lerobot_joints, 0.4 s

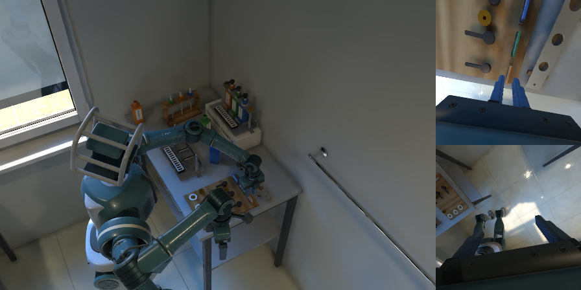R joints -9 134 36 96 -44 103 -151, 362 -316 472, 0 0 -100, 0 -100 0, 110. L joints 86 18 -105 56 -84 75 -34, 593 146 75, 0 -1 -100, 95 33 0, 18. Torso joints 408. Base. Camera 230 -1006 1640, 12 68 -72, 99 -16 1
{"right_j1.pos": -9.3, "right_j2.pos": 133.7, "right_j3.pos": 36.0, "right_j4.pos": 95.6, "right_j5.pos": -43.6, "right_j6.pos": 102.7, "right_j7.pos": -150.9, "right_grip.pos": 100, "left_j1.pos": 86.3, "left_j2.pos": 18.3, "left_j3.pos": -104.6, "left_j4.pos": 55.8, "left_j5.pos": -83.5, "left_j6.pos": 74.6, "left_j7.pos": -33.9, "left_grip.pos": 16, "t1.pos": 408.0, "forward.pos": 0.0, "left.pos": 0.0, "turn_left.pos": 0.0}

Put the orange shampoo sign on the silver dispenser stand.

{"right_j1.pos": -9.3, "right_j2.pos": 133.7, "right_j3.pos": 36.0, "right_j4.pos": 95.6, "right_j5.pos": -43.6, "right_j6.pos": 102.7, "right_j7.pos": -150.9, "right_grip.pos": 100, "left_j1.pos": 83.2, "left_j2.pos": 16.6, "left_j3.pos": -105.3, "left_j4.pos": 52.5, "left_j5.pos": -84.7, "left_j6.pos": 72.1, "left_j7.pos": -35.1, "left_grip.pos": 16, "t1.pos": 408.0, "forward.pos": 0.0, "left.pos": 0.0, "turn_left.pos": 0.0}
